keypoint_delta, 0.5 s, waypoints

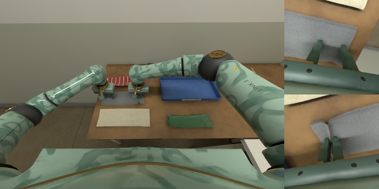R -19 531 318, 2 100 1, -100 2 -1, 7. L -218 531 314, -3 100 0, -100 -3 1, 43. Base. Head 0 58. Camera 546, 0 85 53, 100 0 0

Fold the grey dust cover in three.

R500502501494501498504500498 L505505500516499499480499500 B500500500 E500500
